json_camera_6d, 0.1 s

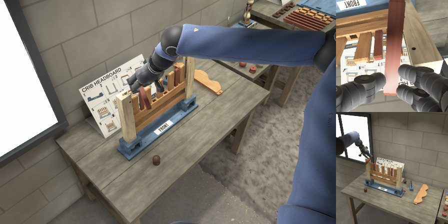R -113 -110 1119, -37 26 89, -83 33 -44, 15, tips 0 -20 176, 15 17 177, -15 17 177. Base. Camera 1889, 1 -68 -74
{"arm": {"position": [-0.113, -0.110, 1.119], "rotation": [0.406, 0.909, -0.096, -0.835, 0.326, -0.443], "gripper": 0.015, "thumb": [0.000, -0.020, 0.176], "index": [0.015, 0.017, 0.177], "middle": [-0.015, 0.017, 0.177]}, "base": [0.000, 0.000, 0.000]}

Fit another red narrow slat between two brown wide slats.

{"arm": {"position": [-0.080, -0.119, 1.145], "rotation": [0.338, 0.932, 0.128, -0.800, 0.357, -0.482], "gripper": 0.000, "thumb": [0.000, -0.007, 0.171], "index": [0.015, 0.007, 0.174], "middle": [-0.015, 0.007, 0.174]}, "base": [0.000, 0.000, 0.000]}
